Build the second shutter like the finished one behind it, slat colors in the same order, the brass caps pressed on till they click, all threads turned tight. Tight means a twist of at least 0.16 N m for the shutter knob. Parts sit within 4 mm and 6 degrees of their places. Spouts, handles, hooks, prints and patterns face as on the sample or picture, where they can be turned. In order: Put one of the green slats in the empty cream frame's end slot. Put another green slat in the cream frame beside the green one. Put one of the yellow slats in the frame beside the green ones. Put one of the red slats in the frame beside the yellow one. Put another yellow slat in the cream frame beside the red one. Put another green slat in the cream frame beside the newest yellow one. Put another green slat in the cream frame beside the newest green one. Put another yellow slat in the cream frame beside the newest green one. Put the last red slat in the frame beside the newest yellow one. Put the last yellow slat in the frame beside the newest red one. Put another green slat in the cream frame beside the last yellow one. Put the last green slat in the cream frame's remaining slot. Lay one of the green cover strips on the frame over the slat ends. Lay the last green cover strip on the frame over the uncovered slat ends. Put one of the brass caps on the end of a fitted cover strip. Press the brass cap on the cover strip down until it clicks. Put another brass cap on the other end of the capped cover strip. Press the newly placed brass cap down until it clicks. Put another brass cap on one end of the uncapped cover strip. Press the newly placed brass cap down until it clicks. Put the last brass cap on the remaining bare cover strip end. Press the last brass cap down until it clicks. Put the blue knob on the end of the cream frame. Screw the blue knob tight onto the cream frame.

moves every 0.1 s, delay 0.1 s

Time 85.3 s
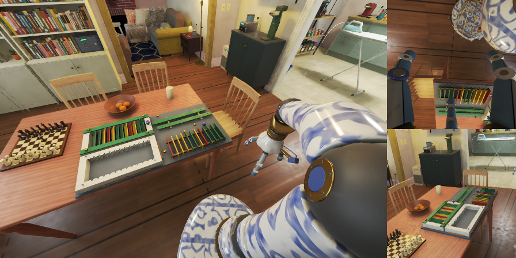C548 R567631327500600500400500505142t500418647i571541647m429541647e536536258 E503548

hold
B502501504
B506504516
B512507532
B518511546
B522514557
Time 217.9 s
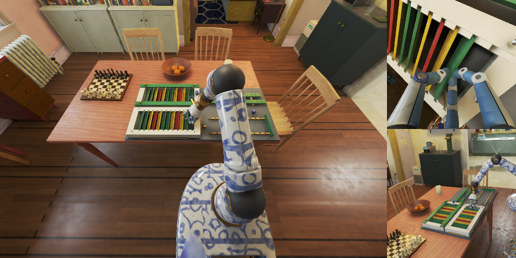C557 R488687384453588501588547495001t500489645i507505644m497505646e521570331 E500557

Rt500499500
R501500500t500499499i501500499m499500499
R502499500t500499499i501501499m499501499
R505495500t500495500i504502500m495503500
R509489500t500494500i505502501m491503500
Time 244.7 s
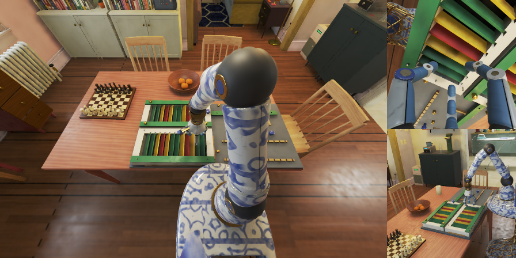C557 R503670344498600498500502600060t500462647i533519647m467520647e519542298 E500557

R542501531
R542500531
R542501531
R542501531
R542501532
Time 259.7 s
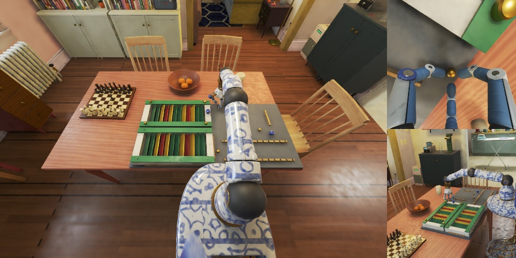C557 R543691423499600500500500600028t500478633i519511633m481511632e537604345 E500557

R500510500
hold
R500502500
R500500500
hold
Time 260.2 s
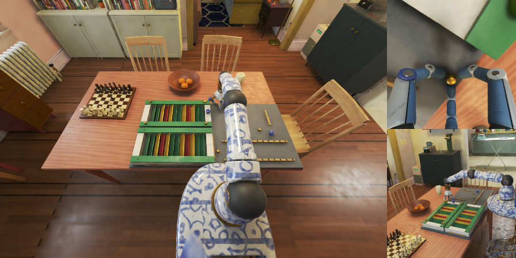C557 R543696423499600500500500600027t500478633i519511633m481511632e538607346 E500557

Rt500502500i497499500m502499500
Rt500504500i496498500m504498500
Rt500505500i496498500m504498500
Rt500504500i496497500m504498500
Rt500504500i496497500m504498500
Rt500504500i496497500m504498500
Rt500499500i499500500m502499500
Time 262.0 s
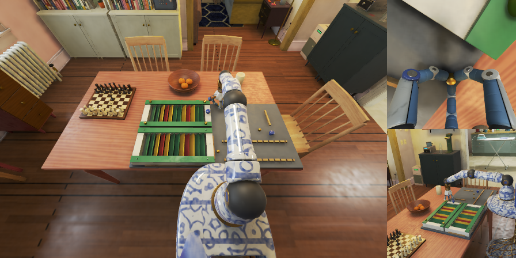C558 R543695423499600500500500600012t500485631i512507632m488507631e538606346 E500557

R499463499
R491459496
R481463491
R468477484
R457491478
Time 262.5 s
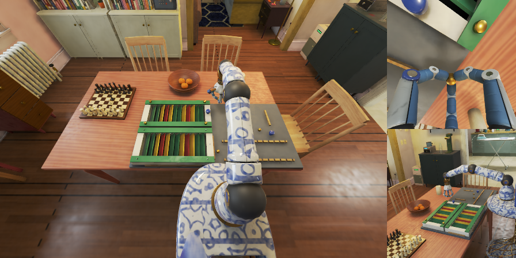C557 R539677421499600501500499600012t500485631i512507632m488507631e535591343 E500557

R452498476
R451499476
R451499476
R452499476
R451499475
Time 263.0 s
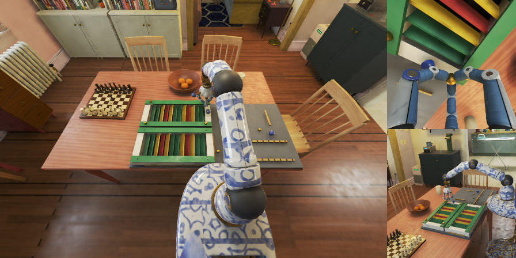C557 R514675409500600501500499600012t500485631i512507632m488507631e522577335 E500557

R452500476
R451500476
R451499476
R451499476
R452500476
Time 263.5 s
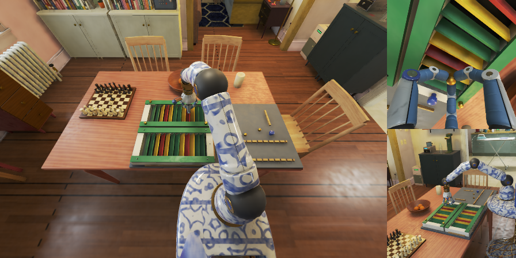C557 R487675395500600501500499600012t500485631i512507632m488507631e508571328 E500557

R452500477
R451499476
R452499476
R452500477
R451500477
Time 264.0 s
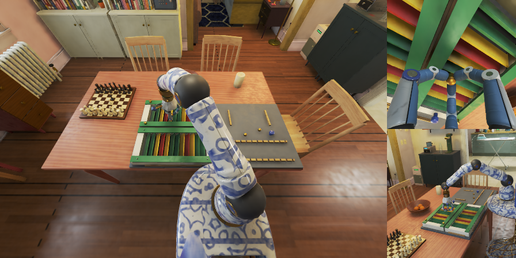C557 R461675382500600500501500600012t500485631i512507632m488507631e495571320 E500557

R451500476
R452500476
R453500476
R455500478i493496495m507495495
R460501480
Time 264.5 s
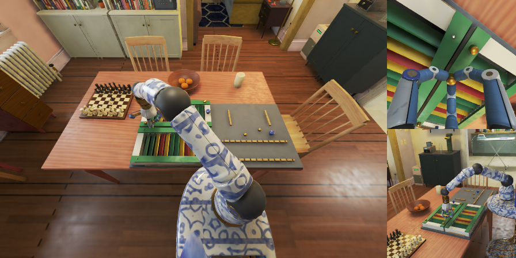C557 R434675369500600500500500600012t500485631i512507632m488507631e483576314 E500557

R473504487
R486506494
R495505498
hold
hold
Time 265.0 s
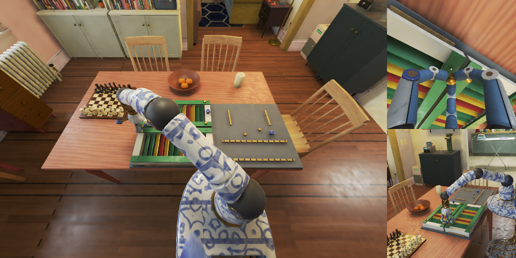C557 R421677363500600500500500600012t500485632i512507632m487507631e476582311 E500557

hold
R500504500
R500509500
R500510500
R500509500
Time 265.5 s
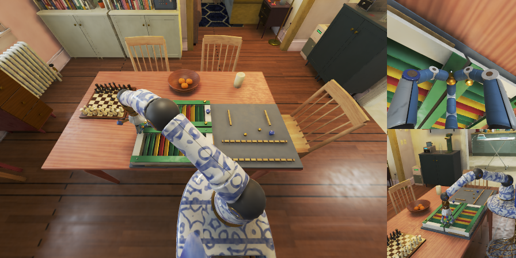C557 R421679363499600500500500600012t500485632i512507632m487507631e476583311 E500557

R500508500
R500507500
R500506500
R500506500
hold
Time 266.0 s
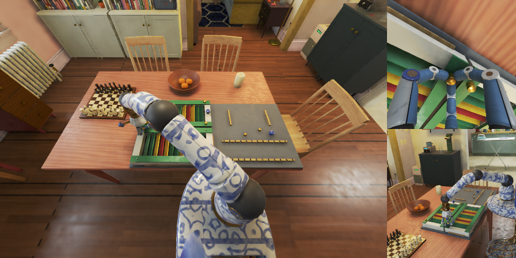C557 R421684363499600500500500600012t500485632i512506631m487507631e475586312 E500557

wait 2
Rt500503499i496498498m504498498
R501499500t500500501i499500500m501500500
Rt500499500i501500500m499500500
Rt500498500i501501500m499501500
R500499500t500498499i502501499m498501499
R500497500t500497499i502501499m497501499
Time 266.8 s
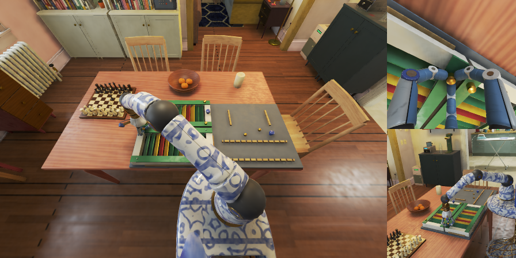C557 R421684363499600500500500600016t500483632i513507632m486507632e475586312 E500557

R500492499t500495500i506504500m495503500
R501489499m496503501
R501491499i504503501
R500496500m498501501
Rm499501501
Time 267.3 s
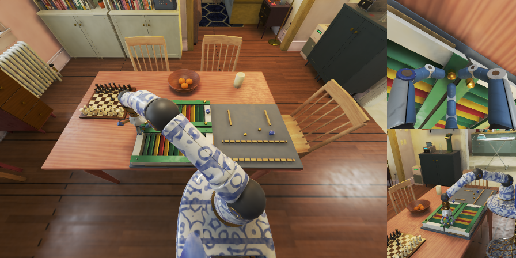C557 R421680363499600500500500600027t500478632i519511632m482510632e476584312 E500557

hold
Rt500503500i498499500m502499500
R500497500t500505500i496498500m504498500
R500495500
R500495500t500504500i496498500m504498500
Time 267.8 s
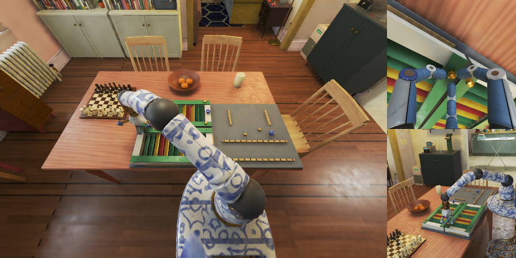C557 R421679363499600500500500600023t500481632i517510632m483510633e476583311 E500557

Ri496498500m504497500
R501499500t500503500i496498500m504497500
Rt500503500i496498500m504497500
R500500500t500504500i496497500m504498500
Rt500504500i496497500m505498500
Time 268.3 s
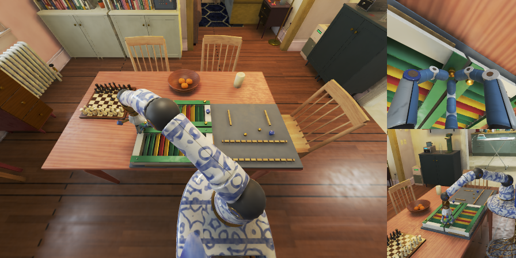C557 R421678363499600500500500600011t500486632i512507632m489506633e476583311 E500557

R500502500t500504500i496497500m505498500
R500503500t500504500i496498500m505497500
R500505500t500504500i496498500m504497499
R500506500t500504500i496498500m503498499
R500508499t500505500i496498500
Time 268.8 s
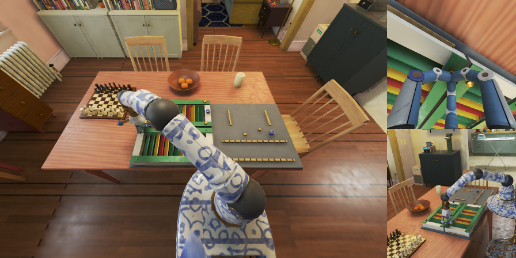C557 R421680363499600500500500600000t500491633i507504633m494503633e475584312 E500557

R501511499t500506496i492496494m509495494
R501511500t500511491i484491486m516490486
Rt500516486i478487478m522487478
Rt500515488i479488480m521488480
R500508499t500514489i480489481
R500509499
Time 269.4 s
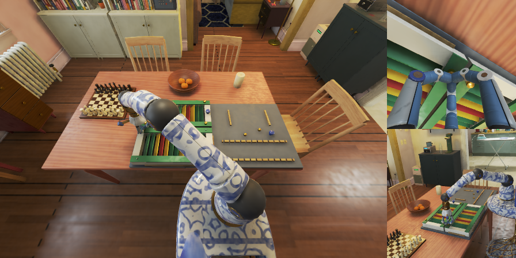C557 R421681363499600500500500600000t500494630i506503631m495503631e475584312 E500557

R500512499
R500516499
hold
Rt500514490m521488482
R500516499i480489482
Rt500499502i500500502m500500502
R500515499t500495502i504503502m495503502
R500509499t500489503i509506503m490506503
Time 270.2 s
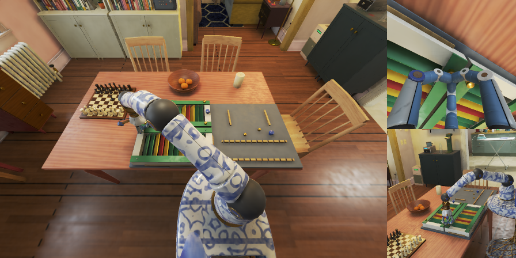C557 R421681363498600501500499600000t500493630i506503630m495503630e475584312 E500557

R500500499t500485503i513508503m487508503
R500493500t500487505
R502486500t500493502i510506503m492504502
R514479501i504502501m497501501
R527478501t500500499i501500500e513471494
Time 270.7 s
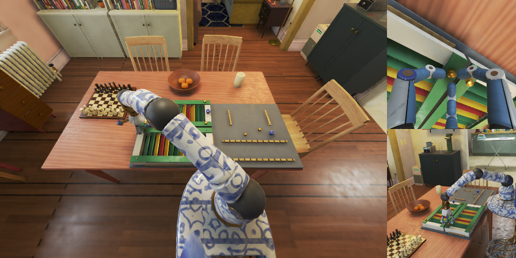C557 R422678362499600500500500600026t500478633i518511632m482511632e476582311 E500557

R541485501
R550494502t500501500
R555499502
R556500502
R555499502
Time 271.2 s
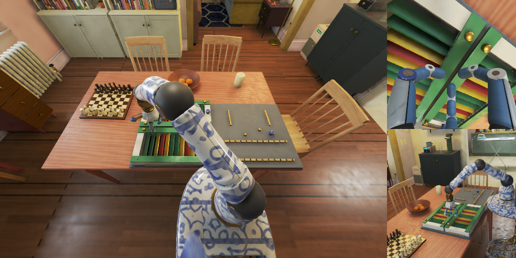C557 R444672363499600500500500600027t500479633i519511632m481511633e488566309 E500557

R555499502
R555500501
R555500501
R555499502
R555499503
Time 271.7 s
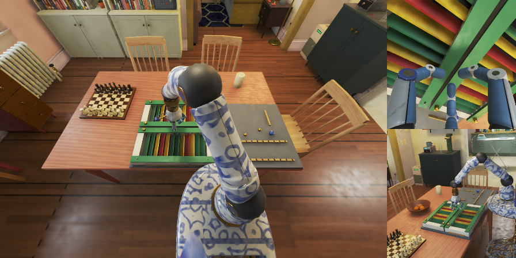C557 R474672365499600500500500600027t500479633i519511632m481511633e502556310 E500557

R555500502
R555500502
R555499502
R555499502
R554500502
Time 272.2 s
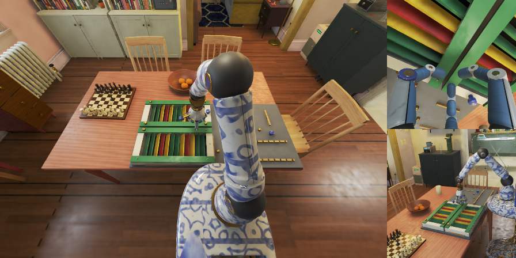C557 R504672366499600500500500600027t500479633i519511632m481511633e517550311 E500557

R555500502
R555500502
R555500502
R555499502
R555499502
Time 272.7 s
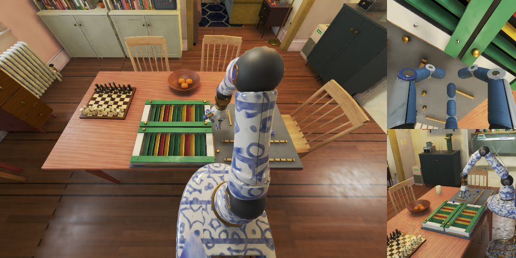C557 R534672367499600500500500600027t500479633i519511632m481511633e531549312 E500557

R555500502
R554500502
R554500502
R555500502
R555500502
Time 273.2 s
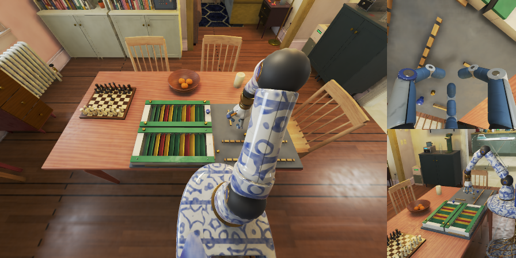C557 R564672368499600500500500600027t500479633i519511632m481511633e546551314 E500557

R554500502
R554500502
R553501502
R547510502
R536521502
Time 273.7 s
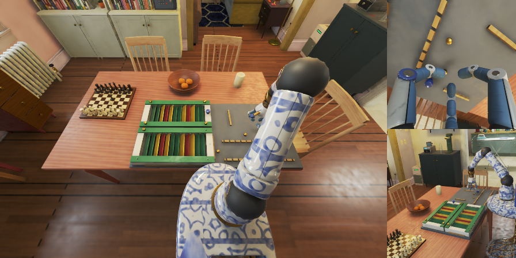C557 R594672369499600500500500600027t500479633i519511632m481511633e561557316 E500557

R520529501
R508531500
R502525500
R500518500
R500509500
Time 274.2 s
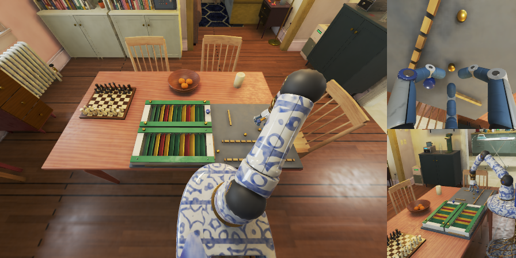C557 R605685370499600500500500600027t500479633i519511632m481511633e569568322 E500557

R500502500
hold
hold
R500505500
R501510501
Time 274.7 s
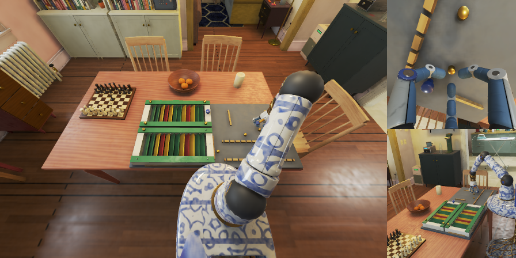C557 R605688370500600501500499600027t500479633i519511632m481511633e569569323 E500557

R501514501
R500514501
R500513500
R500510500
R500506499
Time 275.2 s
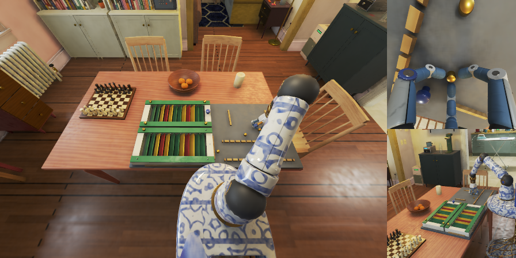C557 R605695370500600500500500600027t500479633i519511632m481511633e571573325 E500557

hold
hold
Rt500503500i498499500m503499500
Rt500505500i496498500m505498500
Ri496498500
Rt500504500i496498500m504497500
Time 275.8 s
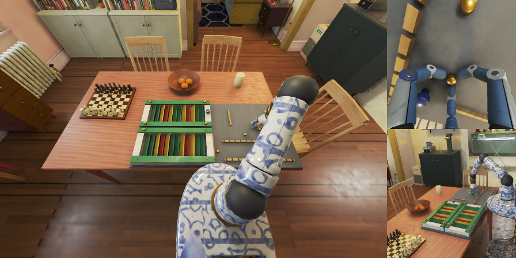C557 R605696370500600501500499600023t500481633i518510632m483510633e571574325 E500557

Rt500504500i496498500m504497500
Rt500504500i496498500m504497500
Rt500500499i500499500m501499500
Rt500502498i497498497m504497497
Rt500504496i493496495m507496494
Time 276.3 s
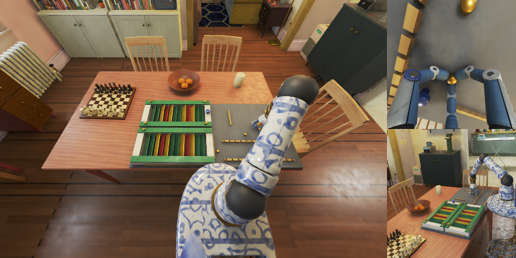C557 R605696370500600501500499600014t500485633i514508633m487508634e571574325 E500557

R500500500t500507496i491495494m509495493
Rt500506496
hold
hold
R500494500e495497500
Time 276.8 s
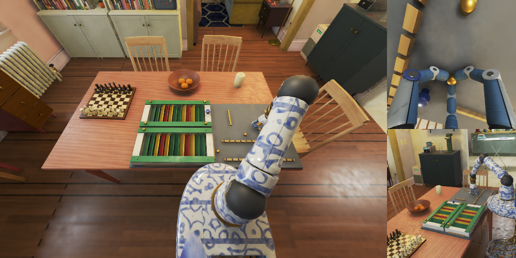C557 R605696370500600500500500600012t500486632i513507632m488507632e571574325 E500557

R500486500
R497476500
R492469499
R476474498
R459484497
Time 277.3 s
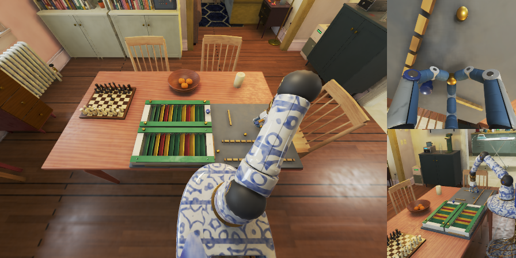C557 R603687370500600501500499600012t500486632i513507632m488507632e568568323 E500557

R451489496
R450490496
R450490496
R450491496
R450491496
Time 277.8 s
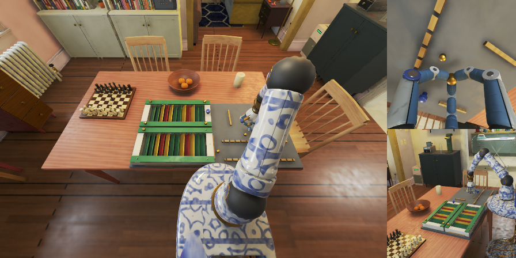C557 R578680368500600501500499600012t500486632i513507632m488507632e553557319 E500557

R450491496
R451492495
R451493495
R450495496
R449497497
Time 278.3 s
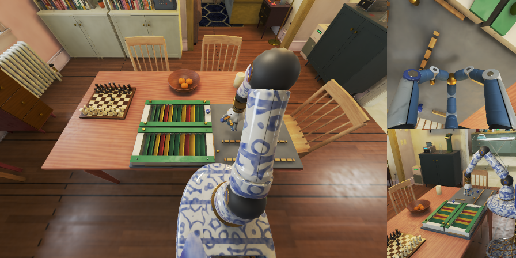C557 R551675366500600501500499600012t500486632i513507632m488507632e538550314 E500557

R449499496
R450500496
R454500496
R460501497
R474504498
